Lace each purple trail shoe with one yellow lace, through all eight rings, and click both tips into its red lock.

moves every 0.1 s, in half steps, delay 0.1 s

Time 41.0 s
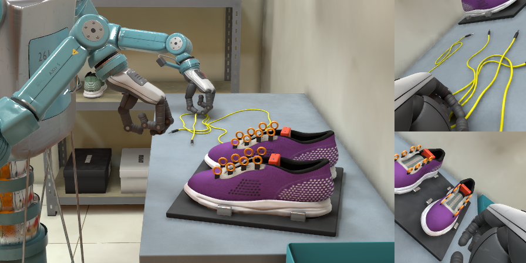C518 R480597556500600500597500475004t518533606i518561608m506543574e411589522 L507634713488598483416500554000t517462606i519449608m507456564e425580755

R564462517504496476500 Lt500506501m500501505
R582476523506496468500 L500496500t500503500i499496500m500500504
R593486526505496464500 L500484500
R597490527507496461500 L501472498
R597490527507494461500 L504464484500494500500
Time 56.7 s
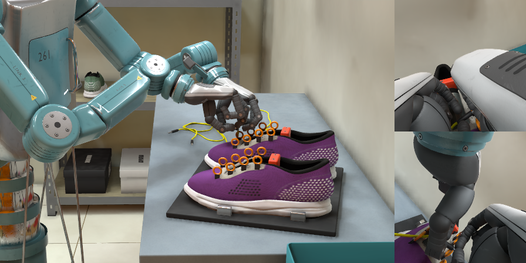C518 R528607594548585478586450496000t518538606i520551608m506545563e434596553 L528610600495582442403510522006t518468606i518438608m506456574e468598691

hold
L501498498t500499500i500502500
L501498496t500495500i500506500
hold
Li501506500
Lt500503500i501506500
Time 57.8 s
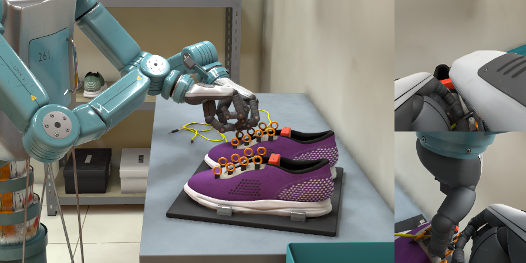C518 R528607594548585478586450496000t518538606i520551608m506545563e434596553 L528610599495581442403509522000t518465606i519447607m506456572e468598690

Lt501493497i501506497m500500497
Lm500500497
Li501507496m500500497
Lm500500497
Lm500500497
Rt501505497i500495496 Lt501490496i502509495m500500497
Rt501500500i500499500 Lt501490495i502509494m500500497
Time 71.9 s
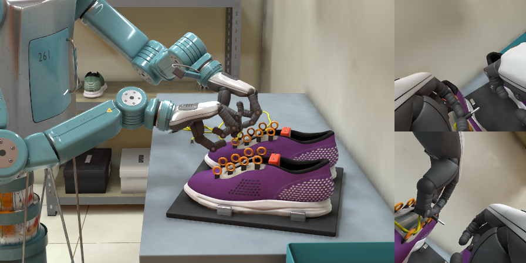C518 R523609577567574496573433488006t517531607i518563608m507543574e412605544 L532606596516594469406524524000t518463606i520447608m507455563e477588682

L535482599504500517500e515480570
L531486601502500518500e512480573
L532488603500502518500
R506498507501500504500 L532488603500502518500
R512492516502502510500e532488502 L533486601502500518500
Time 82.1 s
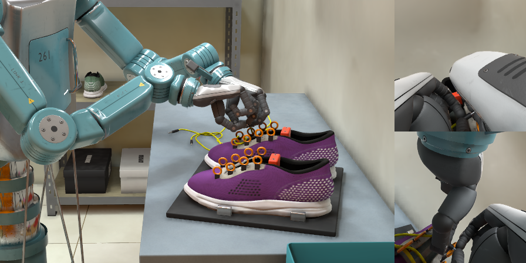C518 R534605592559578478580440502000t518537606i519553608m507545563e433598554 L535607598508579440404523517000t518464606i519447608m506455564e470596691

Rt500492501i499510500m500499504
Rt500495500i499509500m500500506
Rm499500506
Rm499500506
Rm500499505
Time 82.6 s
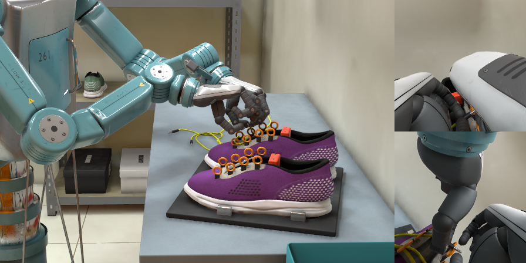C518 R534605592559578478580440502008t518530606i518563608m506544569e433598554 L535607598508579440404523517000t518463606i519447608m506455563e470596691

hold
R499494496m500500502
R498486490
R496480484501498498500 L500500500502498500500t501490495
R497480480505498497500e496492474 L502498501506498499500
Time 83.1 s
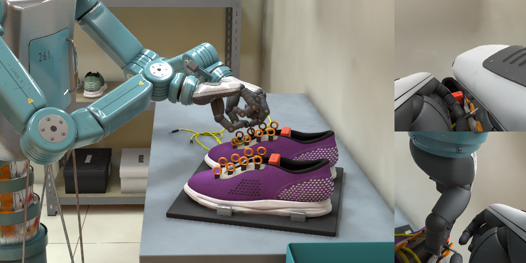C518 R534603591559577478580440502008t518530606i518563608m506543574e433597553 L535607598508580440404523517000t518463606i519447608m506455563e470596691

R500486482515496494500 L504496499516496496500
R506492484527494491500 L506494499527494491500
R509500485534492489500 L506492499532492488500
R509500487536492487500 L508492500536492487500
R509502487536492487500 L508492500536492489500
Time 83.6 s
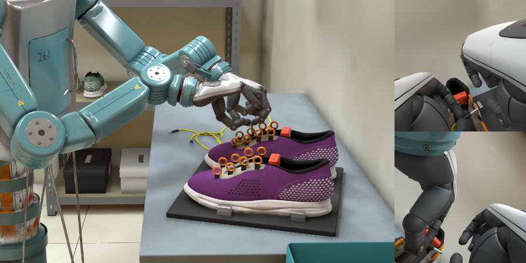C518 R535600588566575500574434491008t518530606i518563608m506543574e428598547 L537606598518590460405526517000t518463606i519447608m506455563e474592685

R511502487534492487500 L510494500536490489500e523472468
R511504487534492487500 L508494500536492489500
R511504487536492487500 L508494500536492487500
R510506489533492490500 L508494500534492487500
R507510494527492491500 L508496500533492490500
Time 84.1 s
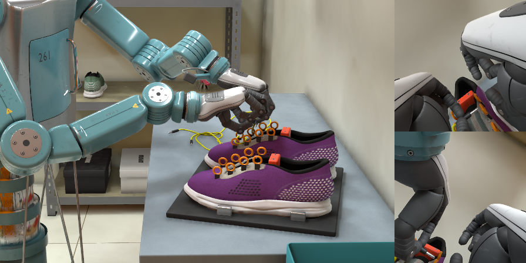C518 R538600585573564524569431477008t518530606i518563608m506543574e423601546 L540605600529595489407530519000t518463606i519447608m506455563e478587677

R506514499517496494500 L506500500527494491500
R505522505 L504506499515496494500
R504522507502500500500 L500510500506498499500
R502520508 L500508500
R500512502
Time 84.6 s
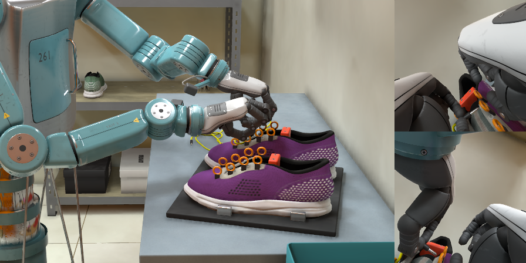C518 R539605586574559533567432471008t518530606i518563608m506543574e421604550 L541606600534594505407532520000t518463606i519447608m506455563e478583671

R500506500 Lt501491496i503511492
hold
hold
hold
R499498502498502499500 L501502498498502500500
R499498504496504499500 L501504496494504500500
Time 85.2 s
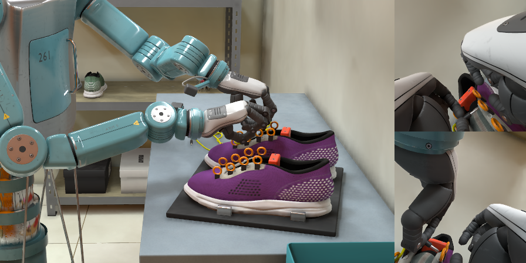C518 R539606586574559533567432471008t518530606i518563608m506543574e420605551 L541606600534594505407532520000t518463606i519448608m506455563e478584671

R500502506490506500500e502500508 L500508492488506501500
R500504508484508502500 L501510487482510502500
R500506508482512502500 L501510485478512503500
R500508508481512505500 L501508487478512503500
R501508506481512505500 L501506487480512503500
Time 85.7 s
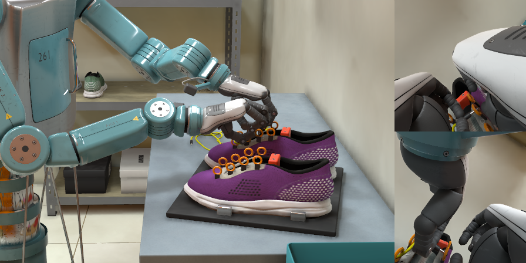C518 R539607588575562522566429474008t518530606i518563608m506543574e421605555 L541608597532594492408533522000t518463606i519448608m506455563e477586674

R501506504481512505500 L499504486483512504500
R501506504484510504500 L500504492486508503500
R500504502490506502500 L499502496492504502500
L500500498496502501500
R500500500498502500500 L500500498
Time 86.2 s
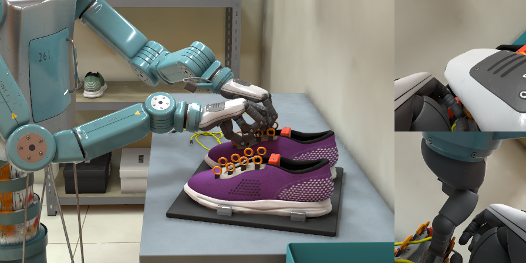C518 R539608588574567506566428479008t518530606i518563608m506543574e422606559 L541609594528593477409534525000t518463606i519448608m506455563e476588678

hold
hold
hold
R498502500t500501500i500498500
R496504501t500505500i501495500
Ri501495500
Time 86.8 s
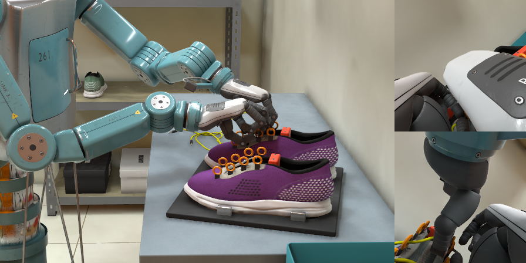C518 R539608588574567504566428479008t518531606i518563608m506543574e422606560 L541609594528593476409534525000t518463606i519448608m506455563e476588678

Ri501494500
Rt500502500i500495500
Ri500495500
Rt500502500i500495499
Rt500503500
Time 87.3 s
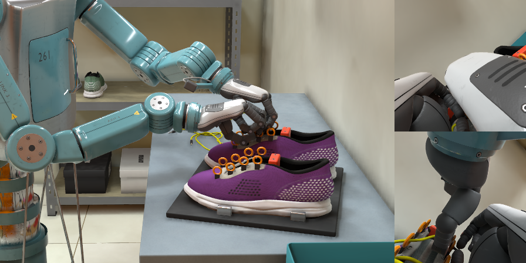C518 R539609588574567505566428479000t518536606i519554608m506543574e422606560 L541609594528593476409534525000t518463606i519448608m506455563e476588678

Rt500503500i500499500
Rt500504500
Rt500504500
Rt500500499i500498499
Rt500503497i501494496m500500499 Lt501491497i503512491
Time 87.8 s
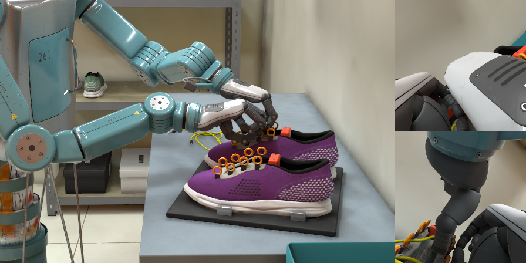C518 R539609588574567504566428479000t518540607i519554609m506543574e422606560 L541609594528593476409534525000t518464606i519448608m506455563e476588678

Rt501507495i502491494m500500497
Rt501510494i502489493
Rm500500497
Rt502510494m500500497
Rm500500497
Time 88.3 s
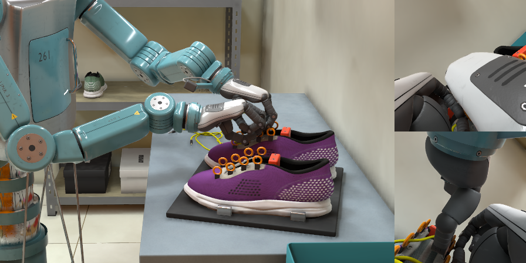C518 R539609588574567504566428479000t517539606i520552608m506543571e422606560 L541609594528593476409534525000t518464606i519448608m506455563e476588678

Rm500500497
hold
Rm500500497
hold
Lt500493497i502509493
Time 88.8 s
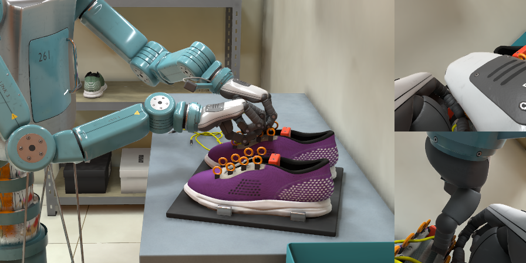C518 R539609588574567504566428478000t518539606i520552608m506543566e422606560 L541609594528593476409534525000t518464606i519448608m506455563e476588678

Rm500501498 Lt500498499i501503498
Lt500501500i500499500
Lt500501500
Lt500502500i499498500
Lt500502500i499497500
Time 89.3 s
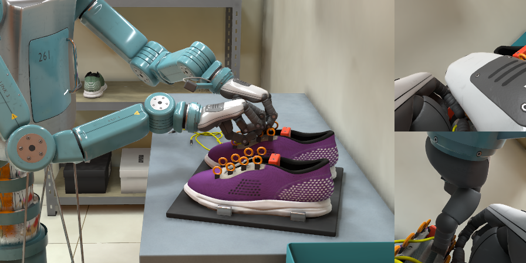C518 R539609588574567504566428478000t518539606i520552608m506544563e422606560 L541609594528593476409534525000t518465607i519447608m506455563e476588678

Lt500506500i499492500m500500502
Lt500507501i499492500m500501505
Lt500503500m500500506
Lt500498500m500500506
Lt500496499m500500506
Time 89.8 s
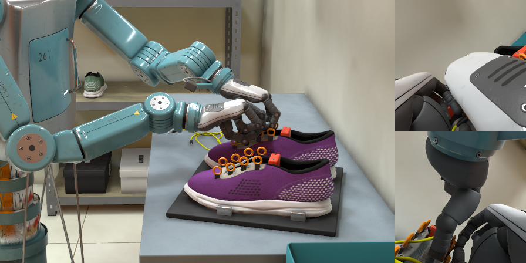C518 R539609588574567505566428479000t518539606i520552608m506544563e422606560 L541609594528593476409534525010t518472607i518439608m506456568e476588678

Lm500501504
R500500498 Lm500500502
L500498500m500500501
R499500496498498500500 L500496500498500500500m500500501
R500498490494498501500 L500488502494500501500
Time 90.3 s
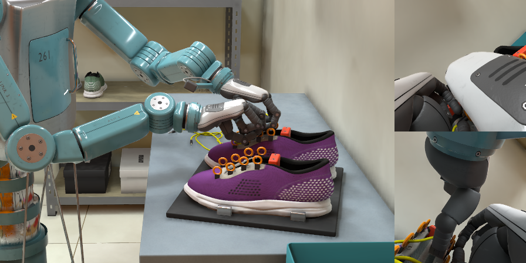C518 R539609588574567505566428479000t518539606i520552608m506544563e422606560 L541609594528593476409534525006t518468606i518438608m506457573e476588678

R498498484492498502500 L501480504490502502500
R497496480492500502500 L501476504488502503500
R497496478494500501500 L500478502488502503500
R495496481496500501500 L499482496488502503500e504496507
R495498481496500499500 L497488488490500502500e502496501
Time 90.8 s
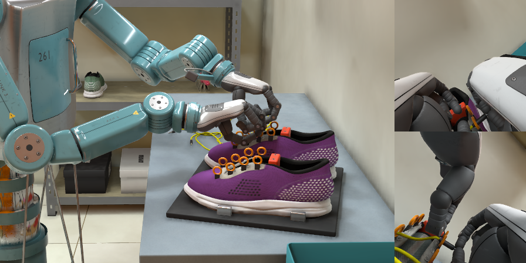C518 R538608584573568501568428483000t518539606i520552608m506544563e422605555 L541604594525591468409534524006t518468606i518438608m506457574e477588680

R495498479494500501500 L495494481492500502500
R495496479494500501500 L494500477492500502500
R496492483496500501500 L496500474494500501500
R497488488494500501500 L494500475494500501500
R498484490494500501500 L494500475494500501500
